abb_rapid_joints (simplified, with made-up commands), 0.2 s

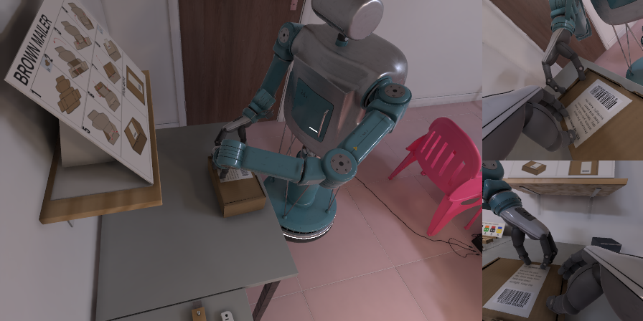R joints 25 5 -43 125 163 81 -102, 499 0 86, 37 53 -76, 90 -41 14, 45, tips 15 17 124, 21 77 125, 5 77 125. L joints 84 21 -69 64 102 -77 -67, 575 60 84, 5 -3 -100, 23 97 -1, 28, tips 15 -27 123, 21 -70 125, 4 -72 125. Torso joints 220. Base. Camera 892 597 822, -41 -54 -73, -85 52 9
T_ROB_R: MoveAbsJ [25.3,5.0,-42.5,125.2,162.9,81.3,-102.3], v10, fine, tool0;
T_ROB_R: g_MoveTo 44.7;
T_ROB_R: Set_thumb [15.0,17.3,124.3];
T_ROB_R: Set_index [21.1,77.0,125.2];
T_ROB_R: Set_middle [4.9,76.8,124.8];
T_ROB_L: MoveAbsJ [84.3,20.5,-68.9,64.5,101.8,-76.7,-66.9], v10, fine, tool0;
T_ROB_L: g_MoveTo 28.4;
T_ROB_L: Set_thumb [15.1,-27.3,123.0];
T_ROB_L: Set_index [21.0,-69.6,124.7];
T_ROB_L: Set_middle [4.1,-71.7,125.2];
Set_torso [220.4];
Set_base [0.0,0.0,0.0];

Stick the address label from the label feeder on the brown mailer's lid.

T_ROB_R: MoveAbsJ [25.3,4.9,-42.6,124.5,163.0,81.4,-102.2], v30, fine, tool0;
T_ROB_R: g_MoveTo 45.0;
T_ROB_R: Set_thumb [15.2,17.1,124.3];
T_ROB_R: Set_index [21.1,77.1,125.2];
T_ROB_R: Set_middle [3.9,77.2,125.6];
T_ROB_L: MoveAbsJ [84.0,20.4,-69.1,63.9,101.5,-76.7,-67.4], v20, fine, tool0;
T_ROB_L: g_MoveTo 40.3;
T_ROB_L: Set_thumb [15.2,-19.1,124.9];
T_ROB_L: Set_index [21.1,-75.7,125.8];
T_ROB_L: Set_middle [4.1,-72.1,125.2];
Set_base [0.0,-0.1,0.0];
